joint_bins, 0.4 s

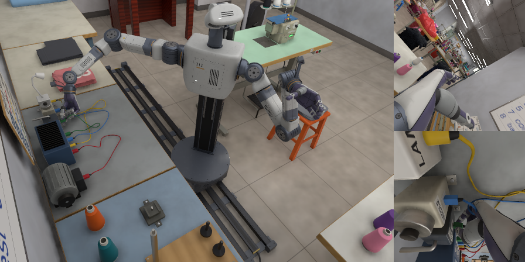R joints 89 94 -113 74 143 -41 125, 497 -658 852, 97 18 -17, -20 16 -97, 0, tips 11 41 122, 15 61 126, 7 45 63, -10 43 56, -22 42 51. L joints 31 44 30 142 23 -89 114, 446 434 1268, 96 -23 13, -24 -97 1, 96, tips 15 12 123, 21 -106 124, 4 -106 125, -13 -107 122, -28 -104 102. Torso joints 618. Base. Camera 1285 243 1851, -69 -16 -71, -30 95 8

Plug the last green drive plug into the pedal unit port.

128 125 128 123 131 126 126 0 128 128 128 128 128 128 128 128 128 128 128 128 128 128 128 128 128 128 128 128 128 128 255 128 128 128 128 128 128 128 128 128 128 128 128 128 128 128 128 128 128 128
